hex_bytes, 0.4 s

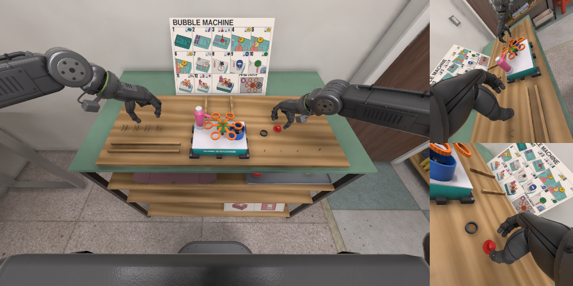R 241 460 422, 0 100 0, -50 0 87, 39, tips 12 14 104, 20 65 105, 5 65 105, -9 34 55, -18 34 49. L -200 360 353, 1 100 0, -87 1 -49, 42, tips 13 -12 105, 20 -67 105, 5 -67 106, -8 -34 55, -18 -33 50. Base. Head 0 54. Camera 520, 0 82 58, 100 0 0

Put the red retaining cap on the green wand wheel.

8078068638008008009637FF8338007F97CC7FC8007CC8018008008008077F381580080080080080080079D800800800800800800800800800800800800800800800800800800800800
